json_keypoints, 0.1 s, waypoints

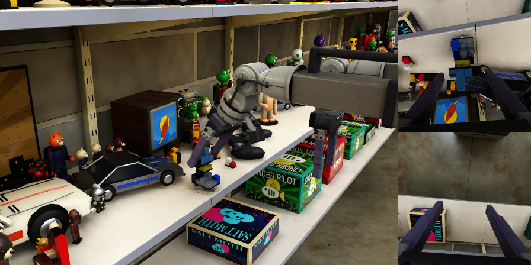R 633 -100 915, 0 0 -100, 0 100 0, 80. L 857 91 951, 53 -3 -85, 7 100 0, 76. Camera 360 774 1301, 57 -76 -32, -80 -60 -1
{"right": {"points": [633.5, -99.5, 1035.2, 633.4, -149.6, 915.2, 633.4, -49.6, 915.2]}, "left": {"points": [793.4, 94.9, 1053.1, 860.3, 138.6, 951.5, 853.5, 42.8, 951.3]}}

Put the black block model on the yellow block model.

{"right": {"points": [633.7, -99.4, 1034.6, 633.6, -149.4, 914.6, 633.6, -49.4, 914.6]}, "left": {"points": [739.1, 97.6, 1061.5, 806.1, 141.3, 960.0, 799.4, 45.6, 959.7]}}
